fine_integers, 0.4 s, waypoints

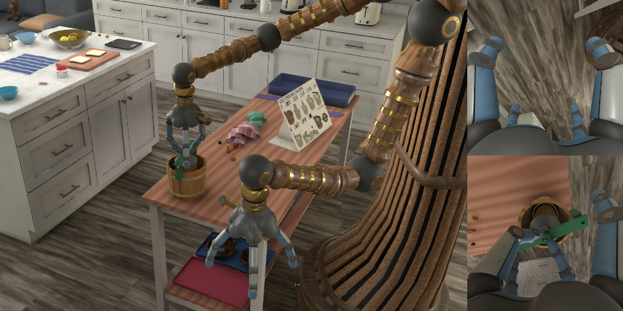R 756 -63 839, 0 0 -100, 100 9 0, 20, tips 0 -19 180, 115 0 177, -1 21 181, -115 0 177. L 542 514 820, 0 0 -100, 0 -100 0, 195, tips 0 110 179, 110 0 179, 0 -110 179, -110 0 179. Base. Camera 615 1502 1714, -2 -87 -50, -100 1 2
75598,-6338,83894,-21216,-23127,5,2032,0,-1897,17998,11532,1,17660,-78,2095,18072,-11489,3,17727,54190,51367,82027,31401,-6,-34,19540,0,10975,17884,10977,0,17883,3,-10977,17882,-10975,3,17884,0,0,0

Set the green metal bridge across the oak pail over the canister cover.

75653,-6317,82937,-21216,-23137,-9,529,0,-347,17185,11539,1,17653,-34,-289,16777,-11498,2,17719,54181,51370,82030,31414,-6,-23,19540,0,10975,17884,10977,0,17883,3,-10977,17882,-10975,3,17884,5,20,3
